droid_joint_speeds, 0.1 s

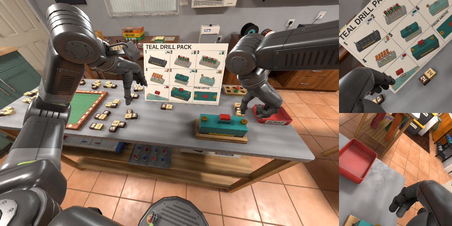R joints 136 15 -126 93 109 -101 146, 488 -157 105, -1 0 -100, 6 -100 0, 37, tips 15 21 124, 23 73 125, 6 72 125, -10 40 66, -21 39 60. L joints 80 53 -31 127 72 -115 54, 420 256 167, -1 0 -100, -100 0 1, 96, tips 15 12 123, 21 -106 124, 4 -106 125, -13 -107 122, -28 -104 102. Torso joints 209. Base. Head 18 40. Camera 137 28 413, 64 24 -73, 31 -95 -4

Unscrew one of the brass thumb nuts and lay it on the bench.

[-0.13, -0.10, -0.04, -0.33, 0.31, -0.19, 0.48, 0.61, 0.000, 0.000, 0.000, 0.000, 0.000, 0.000, 0.000, 0.000, 0.000, 0.000, 0.000, 0.000, 0.000, 0.000, 0.000, 0.00, 0.00, 0.00, 0.00, 0.00, 0.00, 0.00, 0.00, 0.000, 0.000, 0.000, 0.000, 0.000, 0.000, 0.000, 0.000, 0.000, 0.000, 0.000, 0.000, 0.000, 0.000, 0.000, 0.000, 0.000, 0.000, 0.00, 0.00, 0.00]
